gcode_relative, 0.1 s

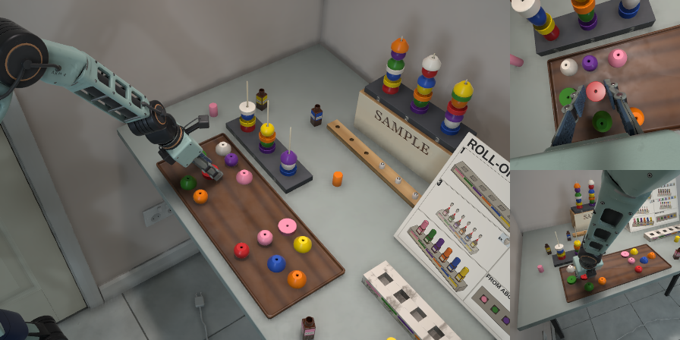R 671 89 31, 49 -2 -87, -3 -100 0, 43. Camera 197 -749 1091, 39 53 -75, 80 -60 -1

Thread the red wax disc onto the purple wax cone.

G91 G1 X0.0 Y0.1 Z4.5 A0.0 B0.0 C0.0 S38.9
